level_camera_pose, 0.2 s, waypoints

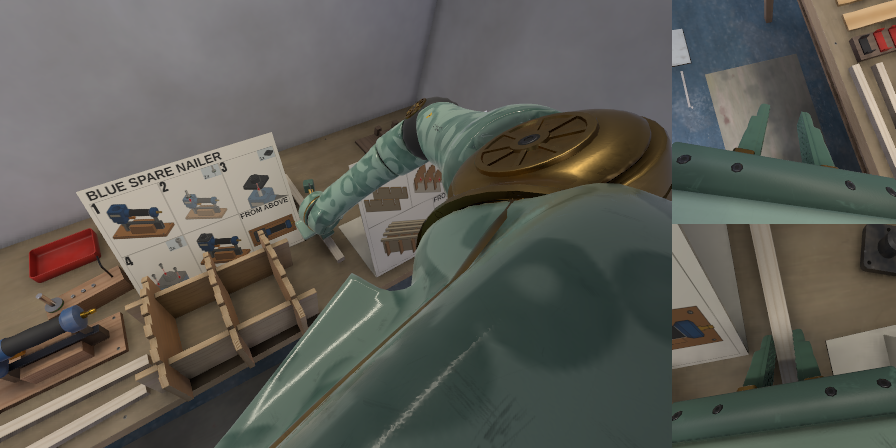R -48 691 539, -8 86 50, 85 -21 49, 21. L -499 546 -226, -58 82 0, 0 0 100, 33. Base. Head -54 52. Camera 727, 0 78 62, 100 0 0
R488673385492586550585479549021 L375637194442582500500500600033 B500500500 E500500

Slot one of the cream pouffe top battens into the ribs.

R486663384492586550585479549000
